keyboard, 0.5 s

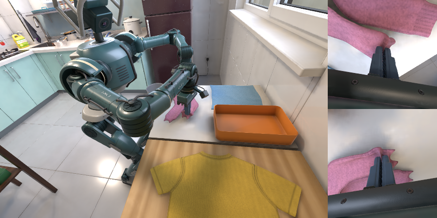R 61 458 543, -1 100 0, -55 -1 -84, 3. L 82 457 764, 0 100 1, -39 -1 92, 3. Base. Camera 1269, -7 62 78, 99 12 0

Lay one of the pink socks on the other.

R> a63 f5 w23 q1 z3 L> a65 f5 w23 q1 x3
